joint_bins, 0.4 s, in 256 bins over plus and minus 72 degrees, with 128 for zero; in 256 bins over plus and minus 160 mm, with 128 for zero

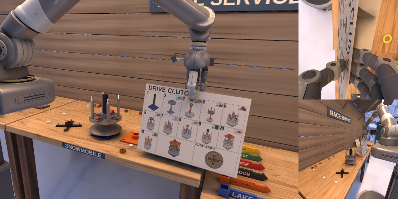R joints 63 42 19 75 -36 76 -72, 468 -511 308, 0 0 -100, 99 14 0, 0, tips 0 -16 175, 30 8 176, 0 6 178, -30 5 177. Torso joints 874. Base. Camera -293 -740 496, 84 48 -27, 50 -86 5

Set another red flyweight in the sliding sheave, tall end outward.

130 128 128 130 129 125 127 0 128 128 128 128 128 128 128 128 128 128 128 128 128 128 128 128
